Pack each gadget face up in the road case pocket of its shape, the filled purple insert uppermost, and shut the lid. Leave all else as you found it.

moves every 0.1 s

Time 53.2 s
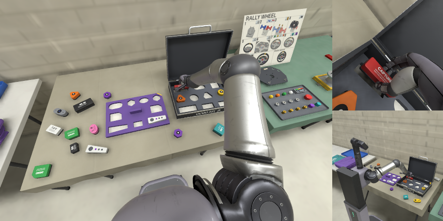C557 R524654394497599515481484597023t514521604i520557605m505557605r492536547e545560316 E486557

hold
hold
hold
Rt500516495
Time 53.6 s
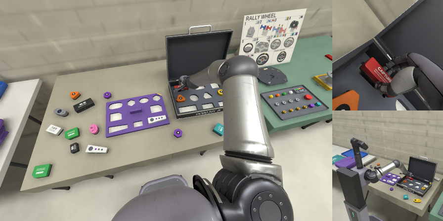C557 R524655394498599516481484597023t514521604i520557605m505557605r492536547e545561316 E486557

hold
R499498499
R498498499
hold
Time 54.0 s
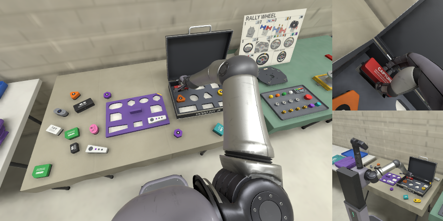C557 R524655394498599516481484597023t513521604i520557605m505557605r492536547e545561316 E486557

hold
hold
R499502499501502500500
R499506500501503500500
R499509501501503500500
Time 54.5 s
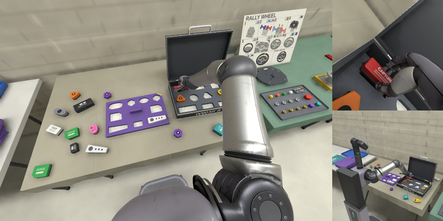C557 R523655394498599516482484597023t513521604i520557605m505557605r492536547e544561316 E486557

R499510501
R499510500
R499508500
R499505500
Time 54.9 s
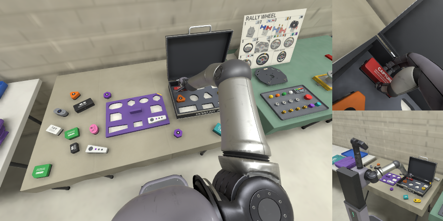C557 R523659394498599517484483597023t513521604i520557605m505557605r492536547e543564317 E486557

hold
hold
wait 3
R499500499t501508499i499496499m500496499
Rt500499500i500499500m500499500
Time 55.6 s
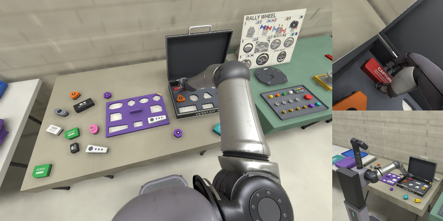C557 R523660395498599517484483597023t512521604i520557605m505557605r492536547e543565317 E486557

Rt500498500i500502500m500501500
Rt500497500i500503500m500503500
Rt500496500i500504500m500504500
hold
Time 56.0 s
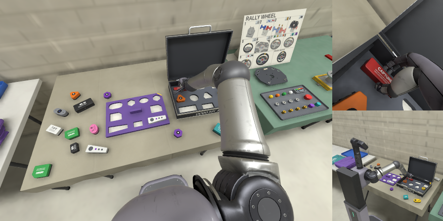C557 R523660395498599517484483597027t512520604i520560606m505560605r492536547e543565317 E486557

Rt500495500i500502500m500503500
Rt500494500m500503499
hold
Rt500494501m500504500
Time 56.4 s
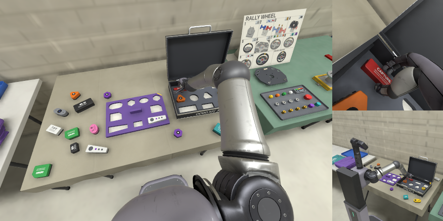C557 R523660395498599517484483597031t512518604i520562606m505560605r492536547e543565317 E486557

hold
Rt500495501
Rt501495501
Rm500504501
R500494500t501494501
R499482500
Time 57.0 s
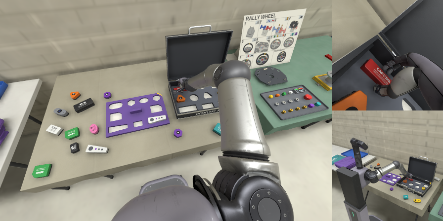C557 R523659394498599516484483597037t513513605i520562606m505563605r492536547e543565317 E486557

R490468498499495499500t500496500m500503500
R474456493496486499500t499503500
R457458487494476498500t499504499i500501500m500499500
R443471482491468497500t500504500m500498500r500499504
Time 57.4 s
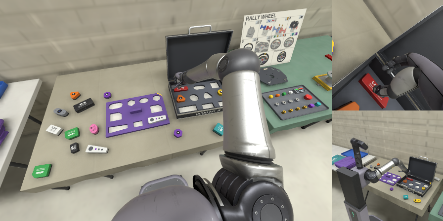C557 R515647392497599512468488594037t512514604i520562606m505564605r492536547e542556315 E486557

R435490480491464496500
R434508480491463496500r500499505
R445521484493470496500t500501500r500499504
R464528489495481498500r500499504
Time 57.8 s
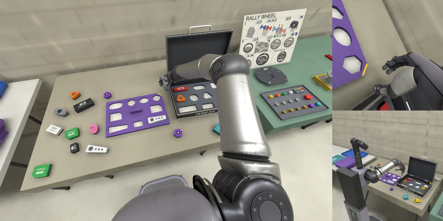C557 R495650386499600501434499576035t513516605i520563606m505563605r492534553e539560316 E486557

R482525494498490499500
R494516497
R498507498
R500501499500500500500
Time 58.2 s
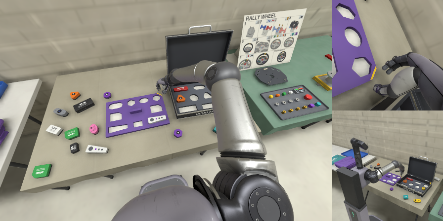C557 R492655385500600500430500572035t513516605i520563606m505563605r492534555e538566318 E486557

hold
hold
hold
B501505500
B504514500
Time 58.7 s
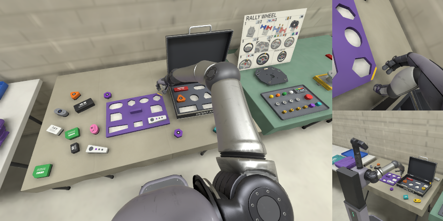C557 R492655385499600500430500572035t513516605i520563606m505563605r492534555e537567318 E486557

B507525500
B509535500
R497500499 B511544499
B514551499
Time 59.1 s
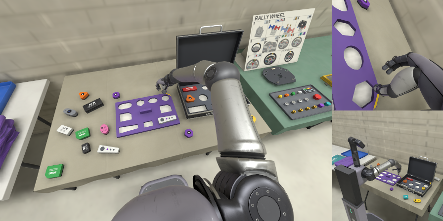C557 R492655385500600500430500572035t513516605i520563606m505563605r492534555e539567318 E486557

B515557499
B516562500
B517565500
B518566499
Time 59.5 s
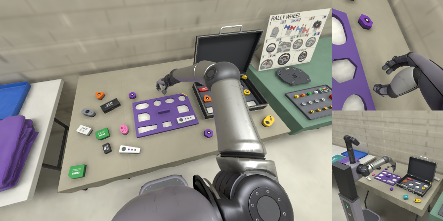C557 R492655385500600500430500572035t513516605i520563606m505563605r492534555e537567318 E486557

B518566499
B517564499
B515560500
B514554500
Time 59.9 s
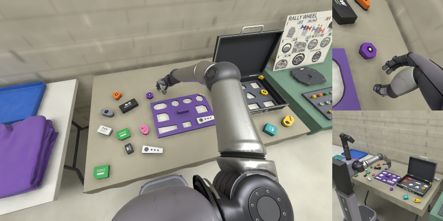C557 R493655385500600500430500572035t513516605i520563606m505563605r492534555e541567317 E486557

B513548500
B511540499
B508531499
B505521500
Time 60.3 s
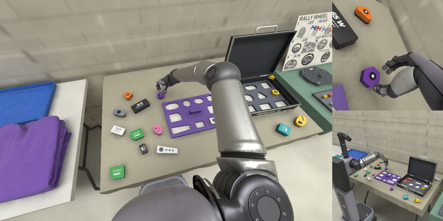C557 R493655385500600500431500572035t513516605i520563606m505563605r492534555e540567317 E486557

B503511500
hold
hold
hold
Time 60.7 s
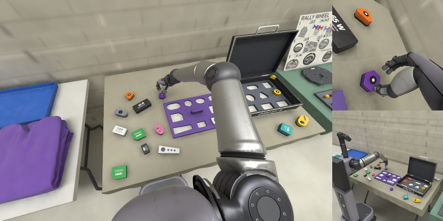C557 R492655385500600500431500572035t513516605i520563606m505563605r492534555e537567317 E486557

hold
hold
Rt500495500i500505500m500504500
Rt500489500i500511500m500511500
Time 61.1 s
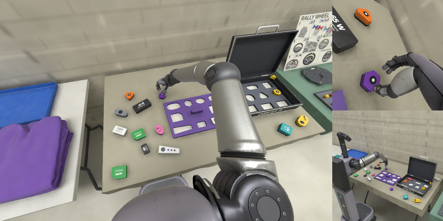C557 R492655385500600500431500572039t513514605i520565606m505565605r492534555e538567318 E486557

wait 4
Rt500499500
hold
hold
hold
R499501499
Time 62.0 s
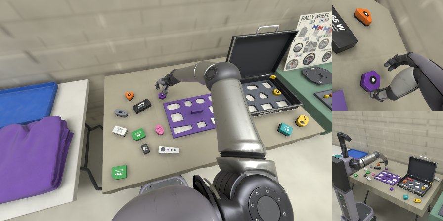C557 R492655385500600500430500572057t512504605i520573606m505574605r492534555e537567318 E486557

R499509498
R499519497
R499525497
R499524498
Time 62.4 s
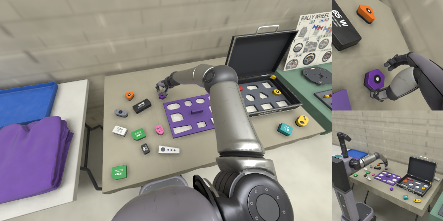C557 R492660385500600500430500572057t512504605i520573606m505574605r492534555e537571318 E486557

R499517498
hold
hold
hold
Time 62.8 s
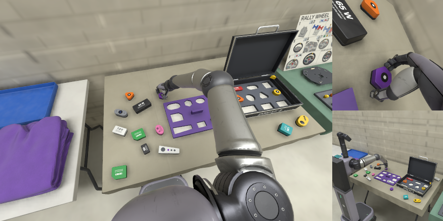C557 R492665385500600500430500572057t512504605i520573606m505574605r492534555e537574318 E486557

Rm500499500
Rt500505500i500496500m500495500
hold
Rm500495500
Rt500504500i500496500m500495500
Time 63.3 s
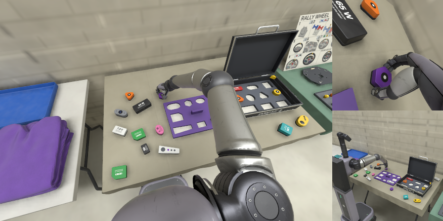C557 R492665385500600500430500572049t513508605i520570606m505569605r492534555e537574318 E486557

Rt500504500i500496500m500495500
Rt500504500i500495500m500495500
Rt500504500i500495500m500495500
Rt500499500i500495500m500500499
Rt500503499i500498499m500498499
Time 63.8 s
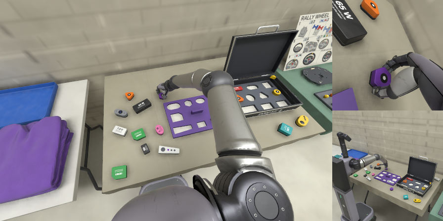C557 R492665385500600500430500572042t513510605i520564606m505564606r492534555e537574318 E486557

Rt501511499i499496499m500496499r500500499
Rt501518497i499494498m500492498r500500497
Rt501519497i499492499m500492498
Ri499491499m500491498
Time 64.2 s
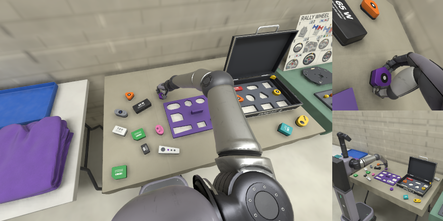C557 R492665385500600500430500572039t513512604i520564605m505564605r492534553e537574318 E486557

Rr500500498
Rm499490498r500500498
Rr500500498
hold
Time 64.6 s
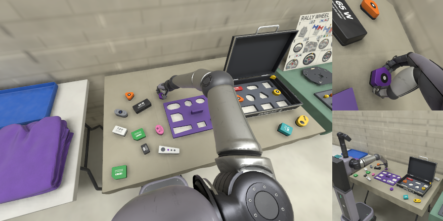C557 R492665385500600500430500572039t512512604i520564605m505563605r492534551e537574318 E486557

Rr500500498
R502492498
R506482496
R521476491t501518497r500501499
